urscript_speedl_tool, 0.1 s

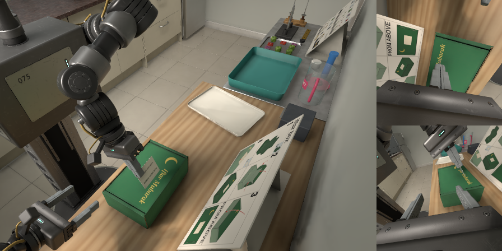R -280 576 313, 48 28 83, 87 0 -50, 80. L -142 570 389, 37 91 -21, -78 42 46, 0. Base. Camera 724, 0 71 71, 100 0 0

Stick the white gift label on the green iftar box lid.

speedl(in_tool([0.000, 0.000, 0.000, 0.00, 0.00, 0.00]), a=5) # right
rq_move(69) # right
speedl(in_tool([0.000, 0.000, 0.000, 0.00, 0.00, 0.00]), a=5) # left
rq_move(254) # left
set_base([0.000, 0.000, 0.00])
